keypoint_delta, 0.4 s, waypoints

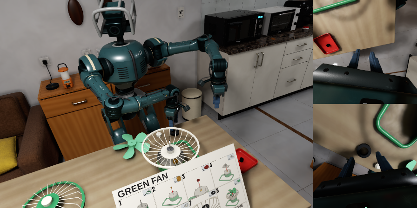R 38 692 907, 0 100 0, -38 0 -92, 63. L 258 563 885, 0 100 0, 6 0 100, 28. Base. Camera 759, -4 52 85, 100 9 0

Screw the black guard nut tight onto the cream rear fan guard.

R502519503495500501504500498 L500500500 B500500500
